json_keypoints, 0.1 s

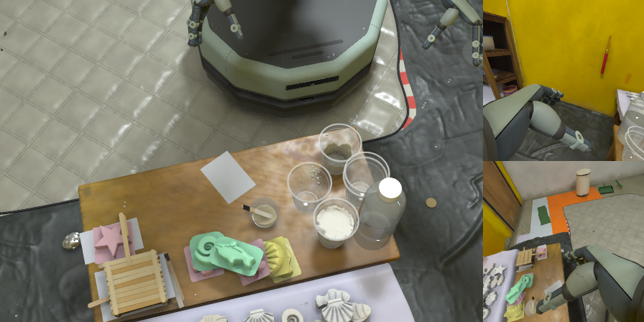R 410 -247 662, 79 -8 -61, -40 -82 -42, 81, tips 13 -10 103, 18 89 104, 3 90 105, -11 90 102. L 473 201 560, 64 -46 -62, -64 -76 -10, 81, tips 13 10 103, 18 -89 104, 3 -89 105, -11 -90 102. Camera 1128 -321 1617, -44 6 -90, 21 98 -3
{"right": {"points": [315.0, -237.8, 735.1, 430.1, -206.2, 683.4, 389.8, -288.3, 641.4], "thumb": [12.5, -10.3, 103.3], "index": [17.8, 89.0, 104.3], "middle": [3.3, 89.6, 105.3], "ring": [-10.6, 89.9, 102.2]}, "left": {"points": [396.2, 255.3, 634.3, 440.5, 162.2, 554.9, 504.9, 238.8, 564.8], "thumb": [12.6, 10.3, 103.3], "index": [17.8, -89.0, 104.3], "middle": [3.3, -89.5, 105.3], "ring": [-10.6, -90.1, 102.1]}}

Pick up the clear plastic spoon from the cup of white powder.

{"right": {"points": [315.3, -238.4, 713.1, 430.4, -206.6, 661.4, 390.3, -288.8, 619.4]}, "left": {"points": [396.4, 254.4, 612.5, 440.7, 161.3, 533.1, 505.2, 238.0, 543.1]}}
